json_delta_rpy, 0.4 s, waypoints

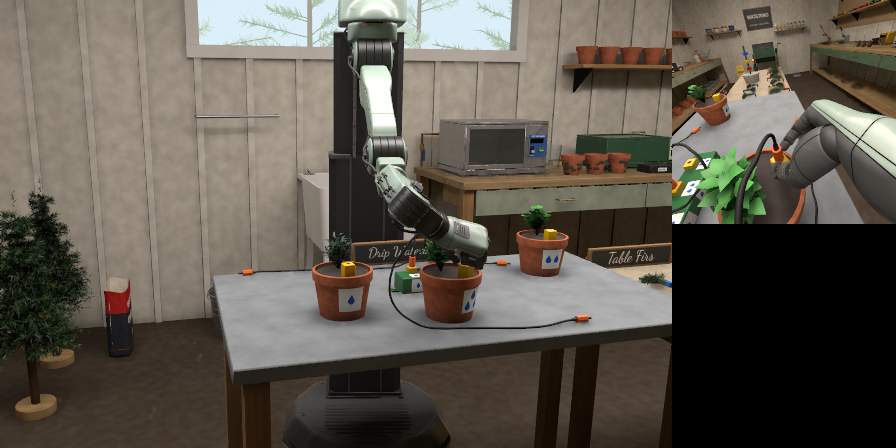R 587 194 157, -66 15 -73, 18 98 4, 12, tips 20 34 148, 20 78 151, 8 52 85, -13 49 76. Base. Camera 1984 -127 543, -98 1 -21, 1 100 0

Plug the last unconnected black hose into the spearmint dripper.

{"arm": {"position": {"x": -1.4, "y": 0.9, "z": 3.6}, "rotation": {"roll": -1.2, "pitch": -0.8, "yaw": 1.0}, "thumb": {"thumb_x": 0.5, "thumb_y": -0.4, "thumb_z": 0.0}, "index": {"index_x": 0.1, "index_y": -1.0, "index_z": -0.2}, "middle": {"middle_x": -1.0, "middle_y": -0.1, "middle_z": 4.0}, "ring": {"ring_x": 0.0, "ring_y": -0.7, "ring_z": 3.3}}, "base": {"forward": -0.1, "left": 0.0, "turn_left": 0.0}}
